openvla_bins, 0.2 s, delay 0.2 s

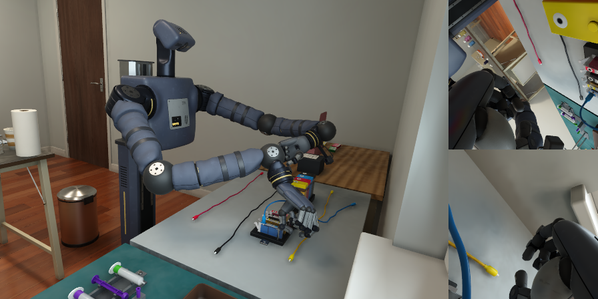R 182 227 769, -23 97 -9, 84 15 -53, 6, tips 18 32 106, 18 62 108, 7 44 74, -10 40 66, -21 39 59. L 190 52 963, -48 41 -78, 77 -24 -59, 5, tips 18 -32 106, 18 -62 108, 6 -44 74, -10 -41 66, -21 -39 60. Base. Camera 469, 6 -97 -25

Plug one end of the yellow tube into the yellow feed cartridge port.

127 145 133 128 130 129 16 128 128 128 128 128 128 128 128 128 128 128 128 128 128 128 128 128 128 128 128 128 15 128 128 128 128 128 128 128 128 128 128 128 128 128 128 128 128 128 128
